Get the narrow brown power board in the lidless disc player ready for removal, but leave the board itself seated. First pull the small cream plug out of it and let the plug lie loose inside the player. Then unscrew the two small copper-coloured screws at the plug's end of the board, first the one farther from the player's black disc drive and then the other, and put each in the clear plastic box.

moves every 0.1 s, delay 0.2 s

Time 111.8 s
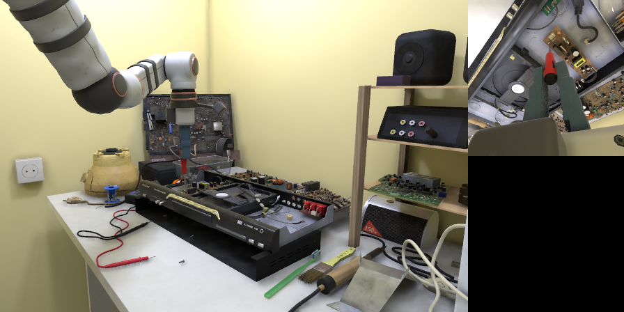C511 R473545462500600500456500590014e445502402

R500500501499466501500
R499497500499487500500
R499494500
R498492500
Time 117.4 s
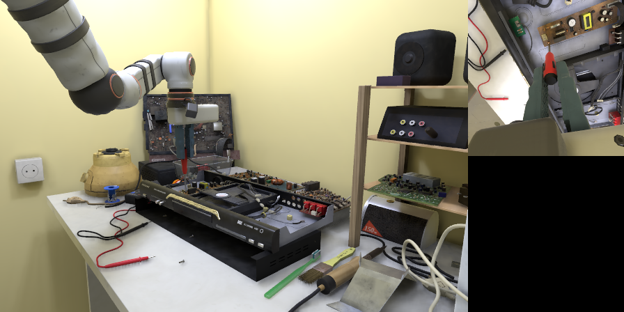C511 R471545462500600500560500580014e444503401

R503502501499442501500
R502502501500442500500
R501502502500442500500
R501502503499442500500
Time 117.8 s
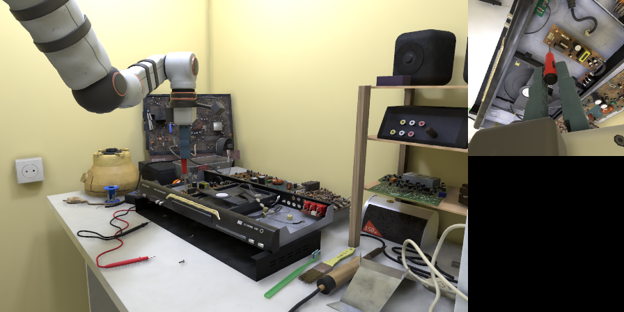C511 R473545462500600500477500597014e445502402

R500502503499445500500
R500500502499466501500
R499497500499488501500
R499494499
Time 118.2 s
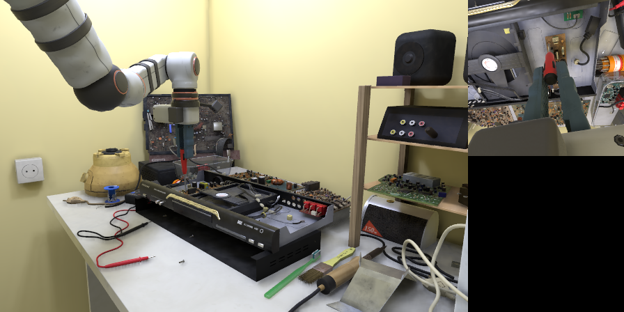C511 R474545464501600500414500551014e445501403

R499492500
hold
R498498499
hold
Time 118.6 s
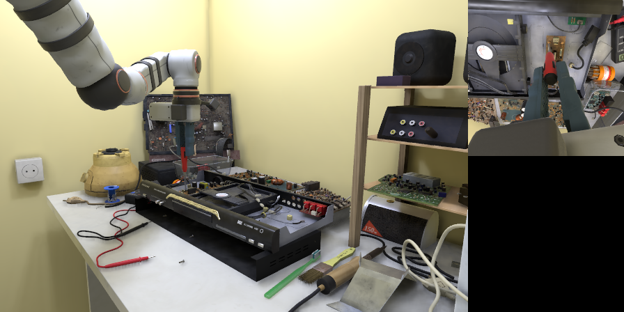C511 R474543464500600500412500547014e446500404

hold
R499499498500524500500
R498499496500548500500
R497499495501556499500
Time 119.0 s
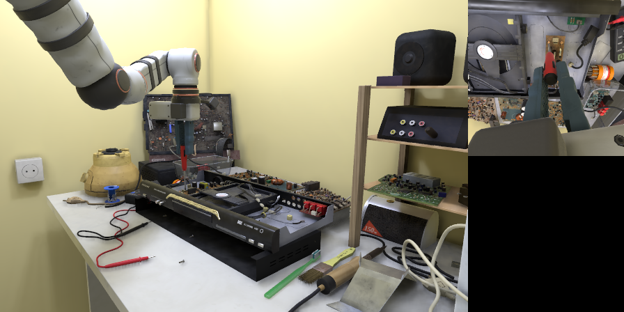C511 R474543464500600499414500551014e446501404

R497500496501557499500
R496500497500557500500
R495500498500557500500
R495500499500557499500
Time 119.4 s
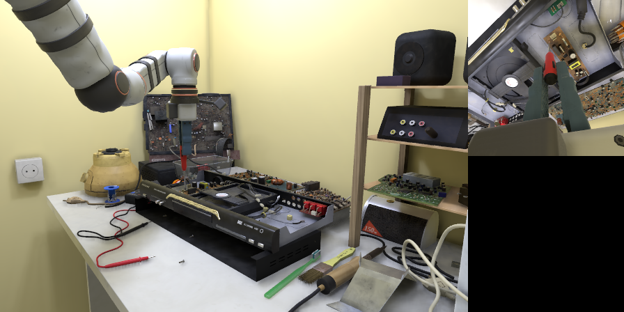C511 R473543462499600500483500598014e446502402

R495499499500557499500
R495499500500557499500
R495500500500557500500
R496500501500557500500
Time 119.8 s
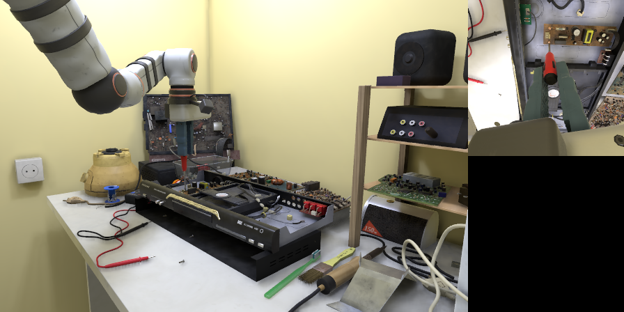C511 R471543462500600500565500576014e444503401

R496500502500557500500
R497500503500557500500
R498500504500558500500
R499499504500557500500
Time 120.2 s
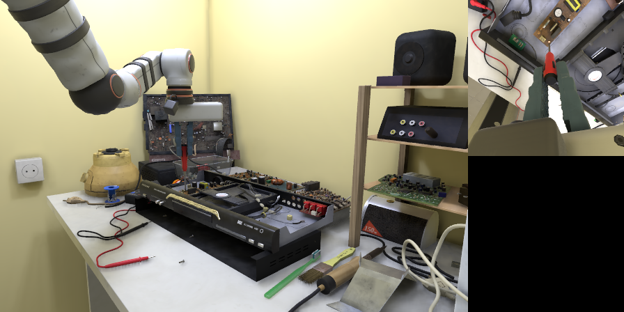C511 R470543463500600501600500499014e443502402

R499499503500557500500
R500500503500557501500
R501500503500557501500
R502499502500557500500
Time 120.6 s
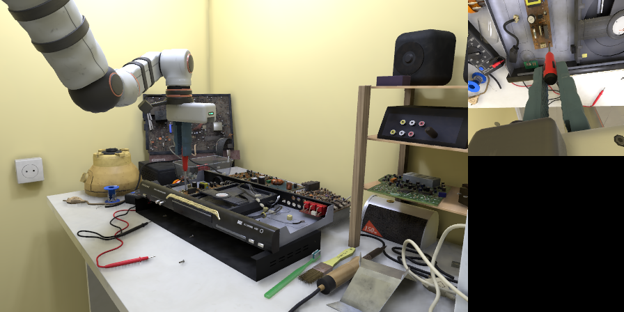C511 R470543465501600501563500422014e443501404

R503499501500557500500
R503500500500557501500
R503501500501557501500
R503501499501557500500
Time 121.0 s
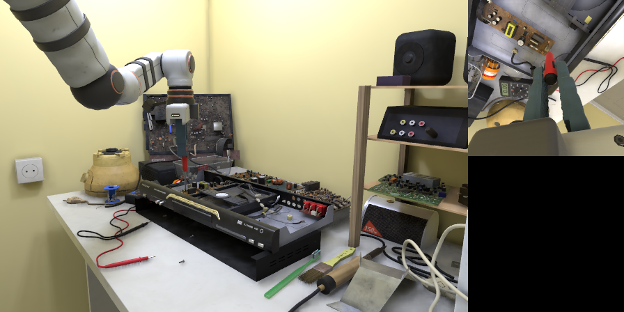C511 R471544466501600500480500402014e443500405

R503501498500557500500
R502500497501557500500
R502500497501553500500
R501502497501533500500
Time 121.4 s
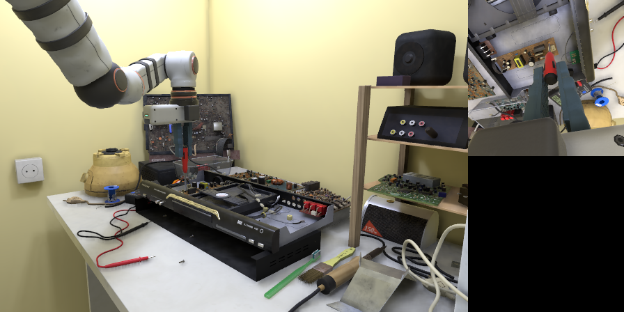C511 R473544465500600499412500452014e444500405

R499504499500507500500
R498503500500477500500
R496502502500454500500
R496502502500444500500
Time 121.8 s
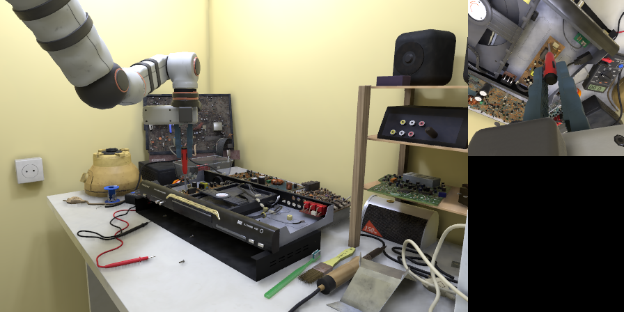C511 R473545465500600500401500484014e445500404

R495502501499442500500
R495502501499442500500
R494502500499441500500
R494502499499441500500
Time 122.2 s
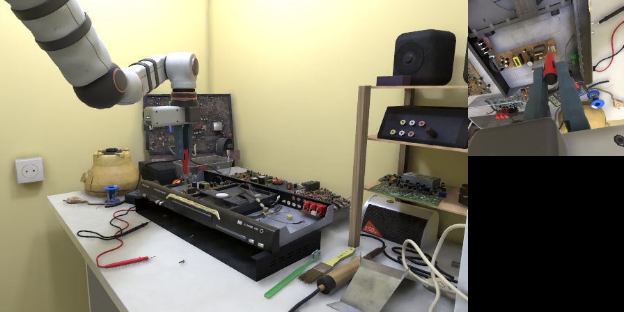C511 R472545466500600501445501416014e444500405

R495502498500442499500
R495502497500442500500
R496502496500442500500
R496502496500442499500
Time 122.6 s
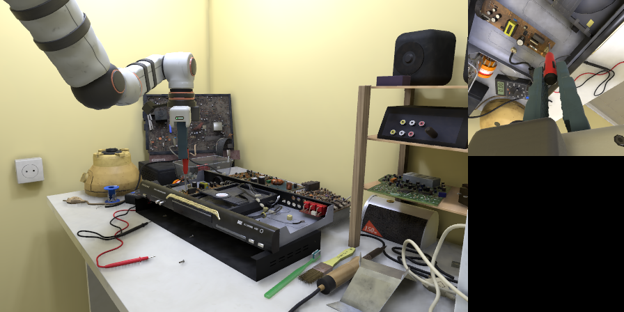C511 R471545465500600500530500405014e443501404

R497502496500441499500
R498502495500441499500
R499502495500442500500
R500502496500442500500
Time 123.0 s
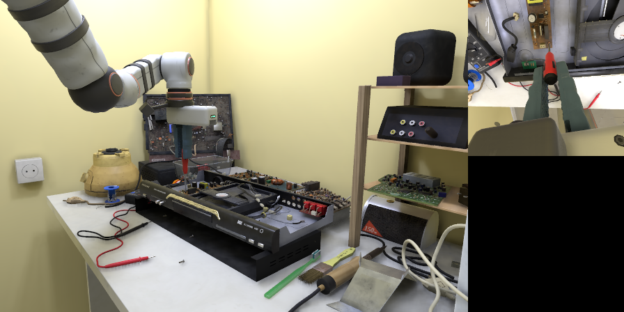C511 R470545464500600500593500462014e443502402

R501502496500442500500
R502502497500442500500
R502502498500441500500
R502502498500441500500
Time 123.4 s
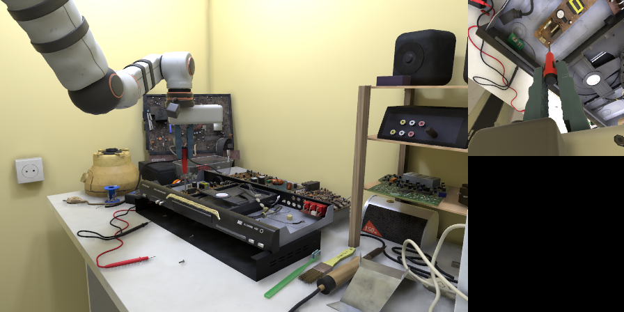C511 R471545462500600500588500547014e444503401

R503502499500442500500
R503502500500442500500
R503502501500441501500
R502502502499442501500
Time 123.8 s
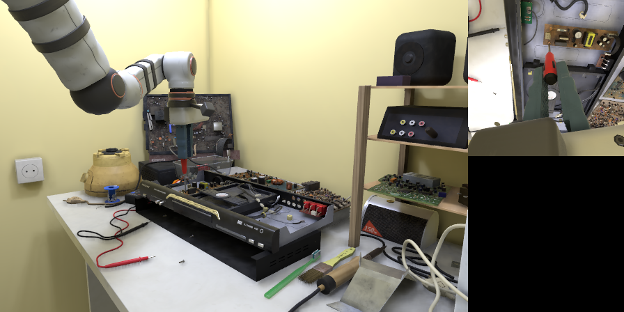C511 R472545462500600500520500598014e445502401

R501502503499442500500
R501502503500441500500
R500502503500445501500
R500500502500466501500
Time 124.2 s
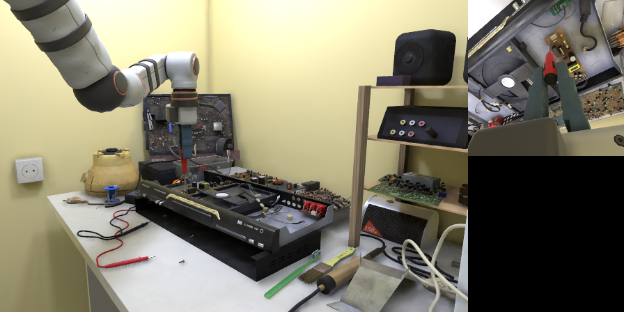C511 R474545463501600500438501578014e445501403

R499497500499488500500
R499494500
R498492500500499500500
hold
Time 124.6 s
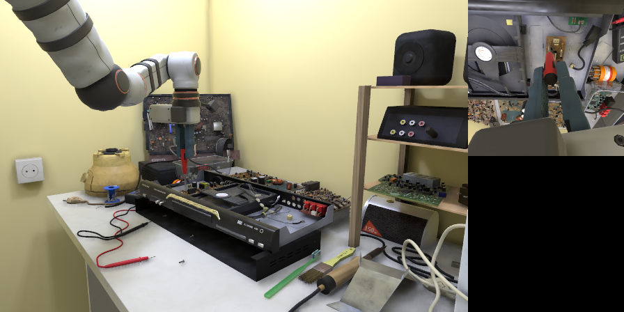C511 R474544464500600499412501547014e445501403

hold
hold
hold
R499499498500525500500
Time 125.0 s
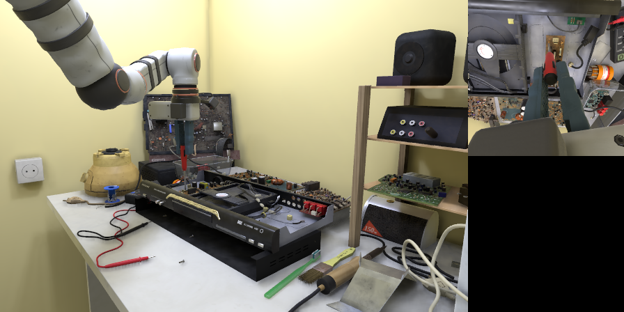C511 R474543464500600500411500546014e446501404

R498499496500549500500
R497499496501556500500
R497499496501557499500
R496500496500557499500
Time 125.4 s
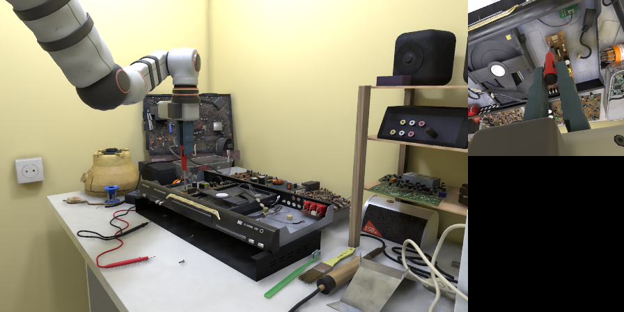C511 R473543463499600500452500588014e446501403

R495500497500557500500
R495500499500557500500
R495500499500557499500
R495500500500557499500
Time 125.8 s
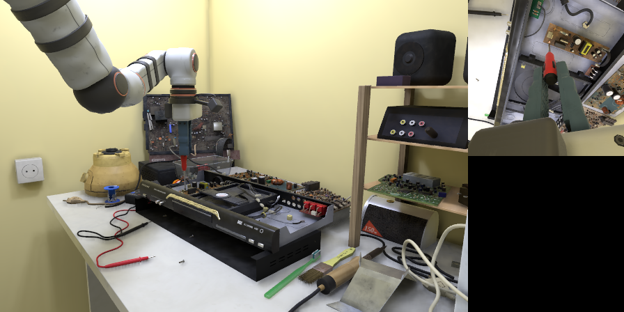C511 R472543462499600500537501593014e445502402

R495499501500557500500
R496499502500557500500
R496500502500557500500
R497500503500557500500
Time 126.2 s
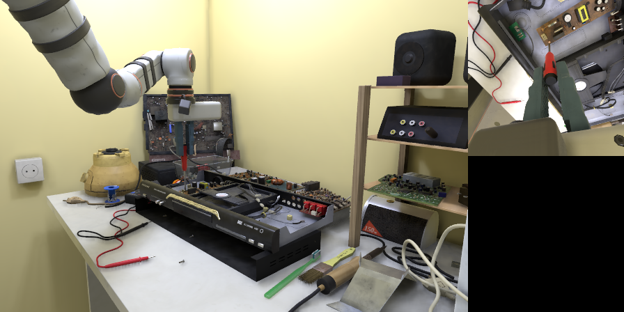C511 R470543462500600500595500531014e444502402

R498500503500557500500
R499500503500557500500
R499500503500557500500
R500499503500557501500
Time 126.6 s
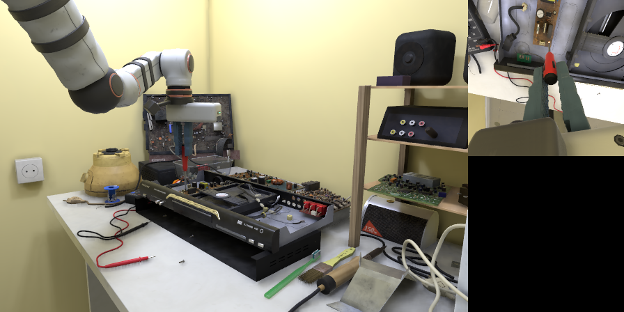C511 R470543464500600501585500447014e443502403

R501499503500557501500
R503499502500557501500
R503500502500557500500
R503500501500557500500
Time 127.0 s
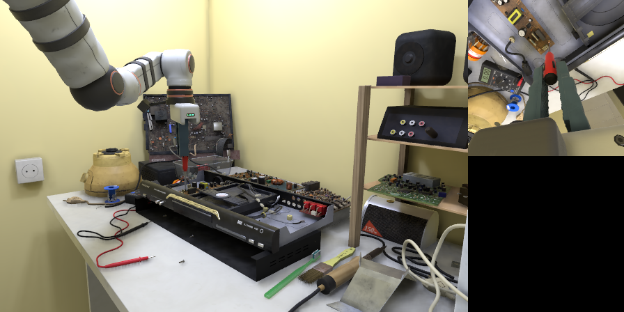C511 R471543465500600500513500401014e443501404

R502500500500557501500
R503501499501557501500
R503501498501557500500
R502501497500557500500
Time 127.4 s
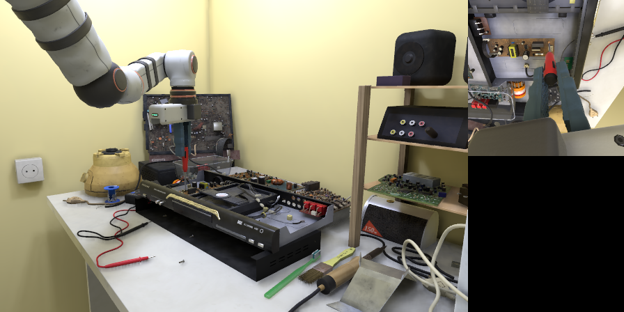C511 R472544466500600500432500426014e444500405

R502501496500553500500
R501502497501533500500
R499503499501507500500
R498502500500477500500
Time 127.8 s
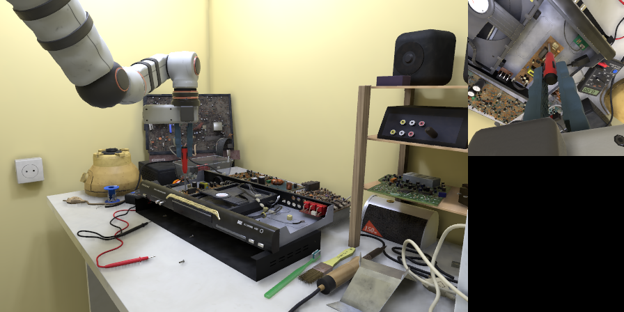C511 R474545465500600499401500490014e445500404

R496502502500454500500
R496502502500444500500
R495502501499442500500
R495502501499442499500
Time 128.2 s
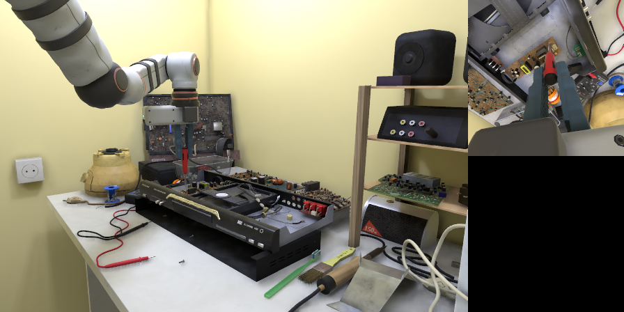C511 R473545465500600500421500438014e445500405

R495502500499442499500
R495502499500441500500
R495502498500441500500
R495502497500442499500
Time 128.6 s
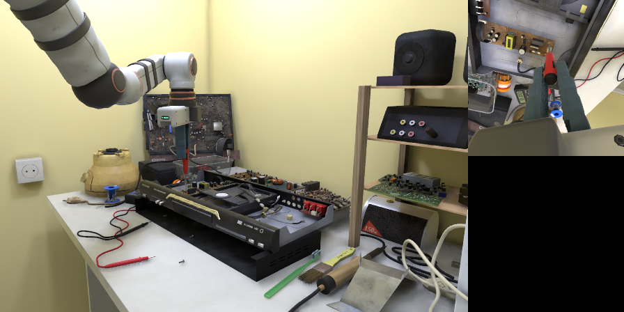C511 R471545466500600500497500400014e444500405

R496502496500442499500
R497502496500441499500
R497502496500441499500
R498502496500442499500
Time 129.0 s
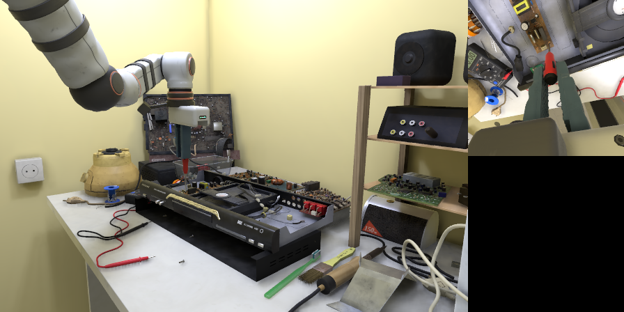C511 R470545464499600500575501434014e443502403

R500502495500442500500
R501502496500441500500
R501502496500441499500
R502502497500442499500
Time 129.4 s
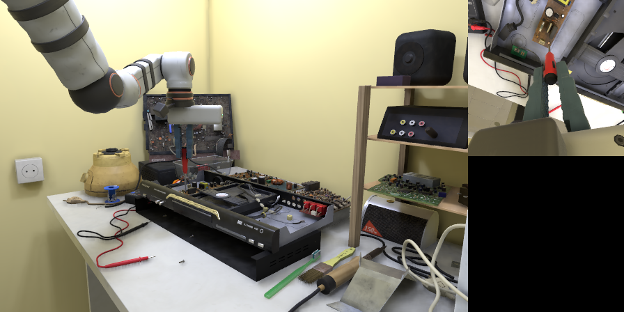C511 R470545463499600500599501516014e444502402

R502502497500442500500
R503502498500442500500
R503502499500442500500
R503502500500442501500
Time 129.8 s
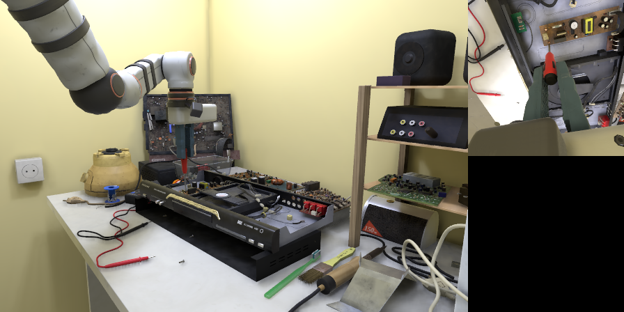C511 R472545462500600500551500586014e444503401

R503502501500442501500
R502502502500441500500
R502502503500441500500
R501502503499442501500
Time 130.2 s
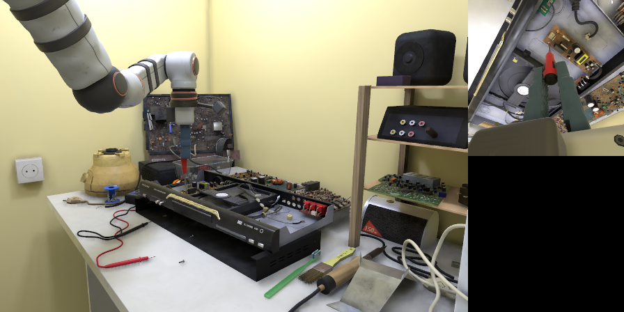C511 R473545462500600500466500594014e445502402

R500501503499446501500
R499499502500466500500
R499497501500488500500
R499494500
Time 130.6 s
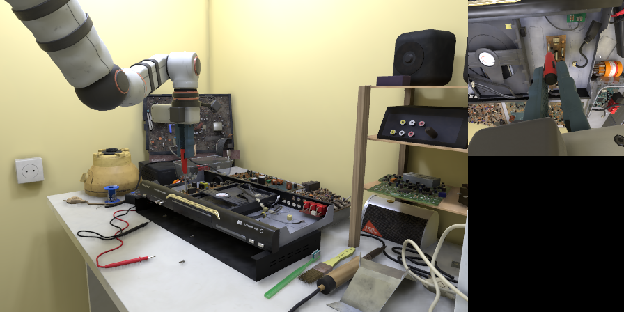C511 R474545464500600500413500548014e445501403

R498492499
hold
R499498499
hold
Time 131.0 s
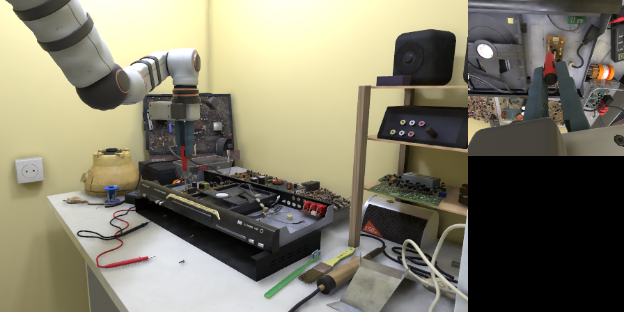C511 R474543464500600500412500547014e446501403

hold
R497498497500511500500
R495497494500523500500
R494497491500536500500
R493498488500546499500
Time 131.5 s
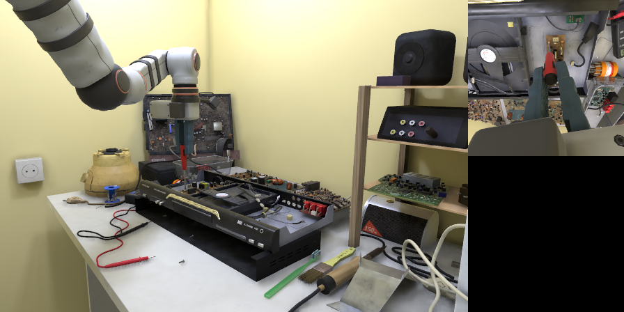C511 R473542463500600500421500561014e445501403

R492499488498550496500
R490500490496551493500
R489502492495552490500
R488504495496551488509
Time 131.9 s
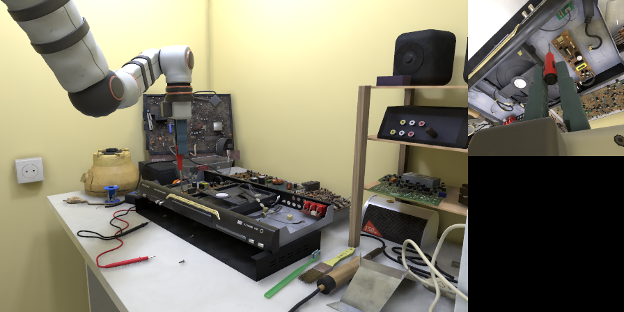C511 R470542458504600495483505598014e442504400

R488507498498548487500
R489510501499544486500
R491511503498535487500
R493510505498524489500
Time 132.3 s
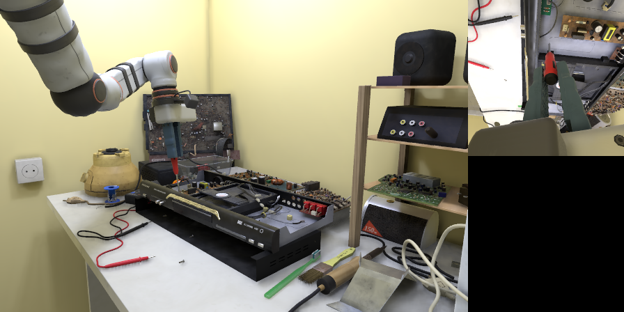C511 R465545457515598484555505583015e433503404

R493510506501513496500
R492510506505504503500
R492508506508500507500
R493508506509500508507
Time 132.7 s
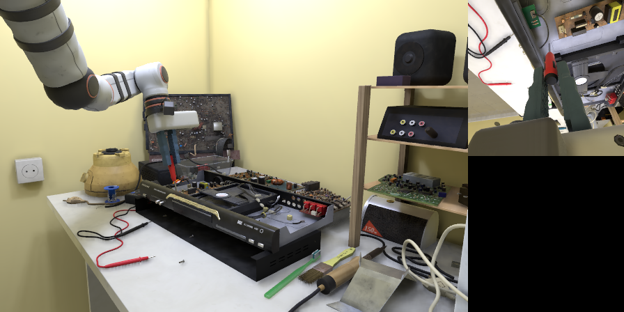C511 R462549460517597481573500568015e431501407

R493508506511500510500
R492508507513499512500
R492508507514499513500
R492508507515500514500
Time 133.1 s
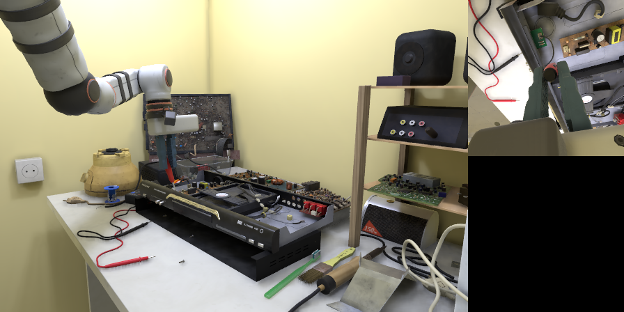C511 R459553463503600497573500568015e433504402

R493508506516500515500
R494507505516500515500
R494505505516500515500
R495504504516499515500
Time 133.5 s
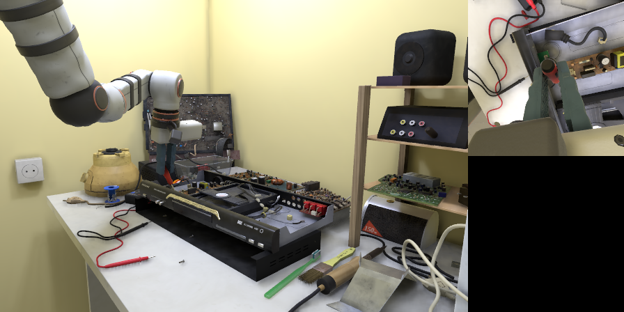C511 R457556466482597519573500568015e441508393

R496502503514499513500
R496501502511500510500
R497500501507500505500
R498500500
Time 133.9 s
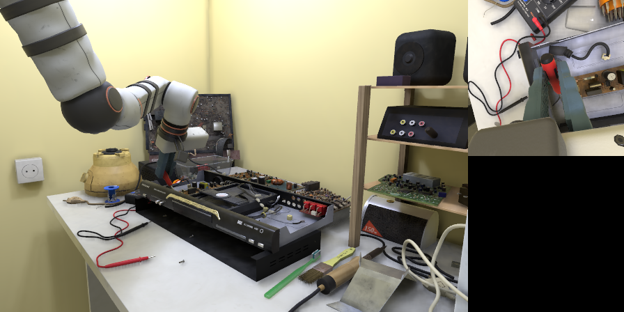C511 R456558467465586537573501568015e449509384

hold
hold
R498490500
R499479499499501501500
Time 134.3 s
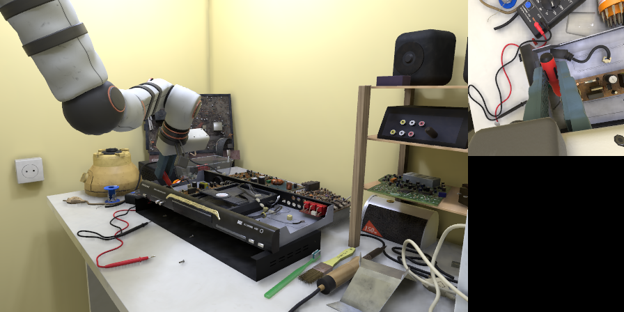C511 R455558467464585539573500569015e449509383

R501472497498503500500
R503471493496507500500
R511482480492513501500
R519496466489517501500
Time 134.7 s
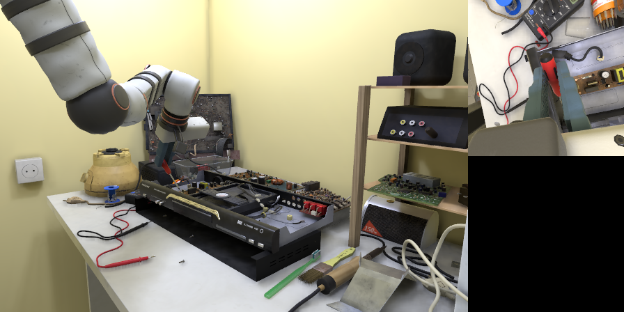C511 R456547466466586538577502564015e452508381

R522505458488517500500
R522509455487516500500
R522512455487517499500
R522513456487517498500
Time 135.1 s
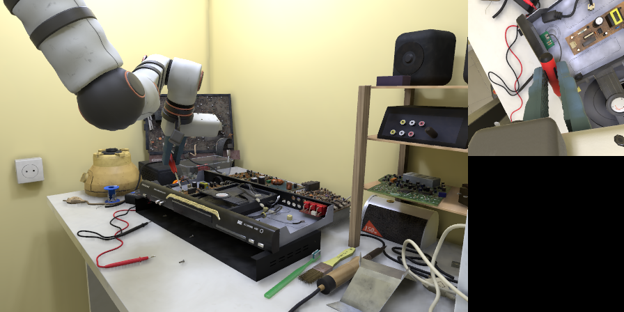C511 R465547449475592531591511541015e464504366

R522513456486517498500
R522513456485517498500
R521513456486517497500
R521514456486517496500
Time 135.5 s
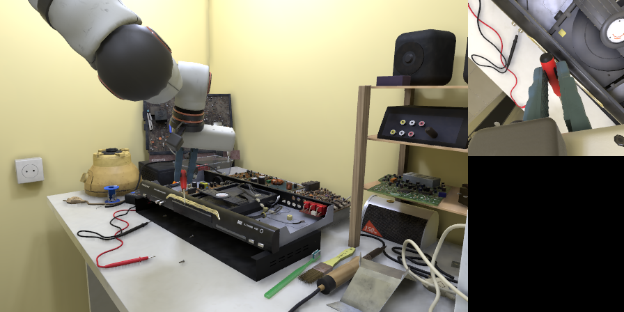C511 R475553430484597517598514513015e476492353

R520514457486518496500
R520515457487518496500
R520516458489518496500
R520517459490519497500
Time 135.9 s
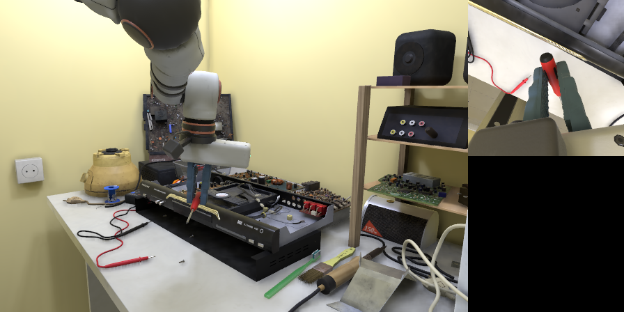C511 R485560411492600500598508483015e484477348

R520517459491519497500
R520517459493519496500
R519515460494520495500
R517514464496521495500
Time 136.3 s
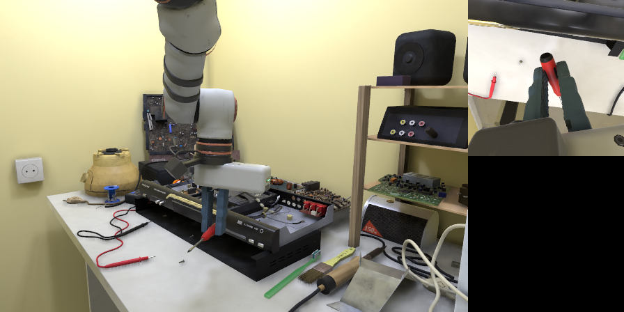C511 R494568393495599489589500454015e487468347

R512513473499520496500
R508512482502519497500
R504515492506511497500
R501517498508503497500
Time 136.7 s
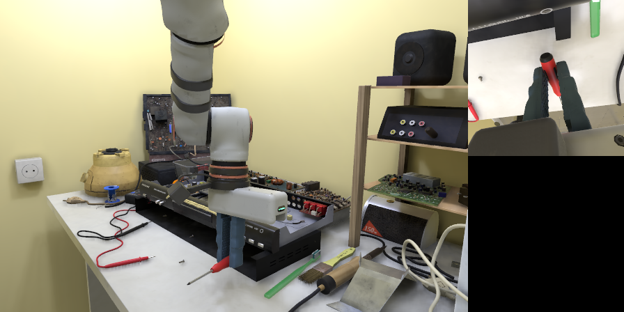C511 R500574380497599489570494429015e487467345

R499515501507500498500
R498511501505500498510
R499505501503500499508
R499501501
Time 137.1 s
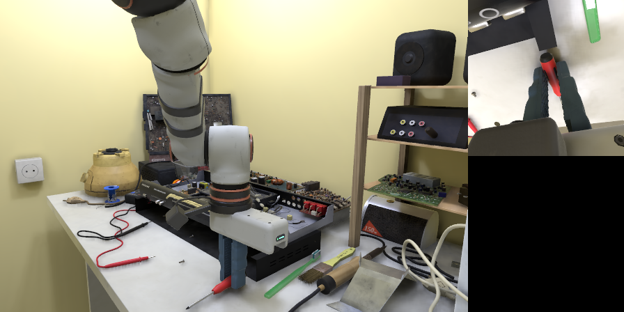C511 R500581379500600499568500427015e480476338

hold
hold
hold
hold
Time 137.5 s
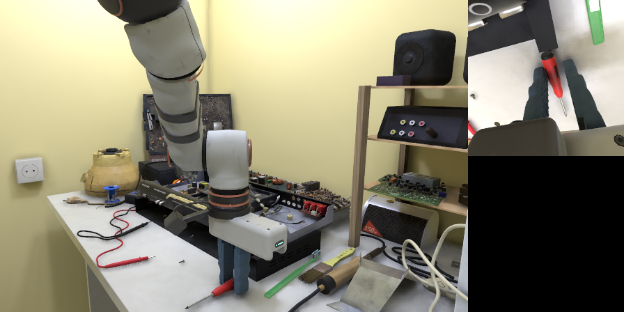C511 R500581379500600500568500427023e480476338

hold
R500499501
hold
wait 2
R491499496
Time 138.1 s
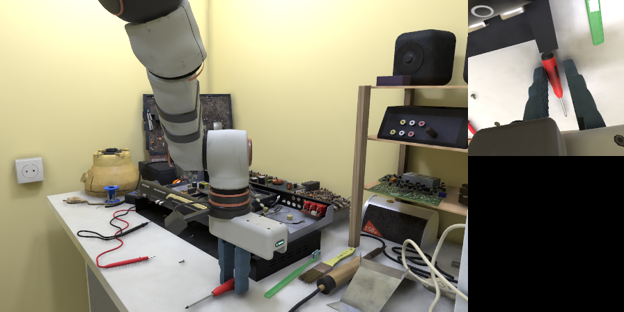C511 R501581380500600500568500427023e480476338

R483499491
R477499483
R474498478500500500490
R477499478498500503500
